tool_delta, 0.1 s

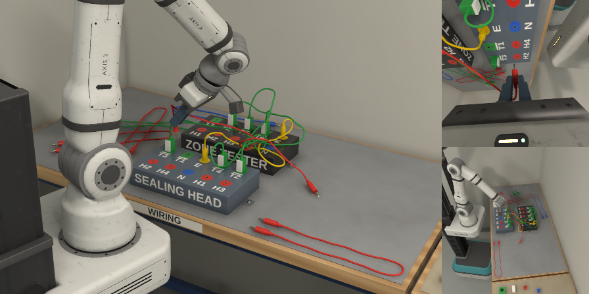R -86 633 1458, -51 81 29, -50 -1 -87, 10. Base. Camera 805, 1 43 90, 100 -2 0

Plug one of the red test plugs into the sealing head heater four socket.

R518510538499495500490 B500500500
